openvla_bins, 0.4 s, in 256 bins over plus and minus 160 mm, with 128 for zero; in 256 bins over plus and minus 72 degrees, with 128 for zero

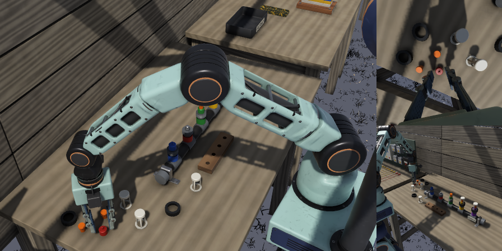R -237 266 1164, 1 76 65, 97 -16 18, 37. Base. Camera 1004, -1 -76 -65

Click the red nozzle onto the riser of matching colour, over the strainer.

129 137 136 128 128 128 69 128 128 128
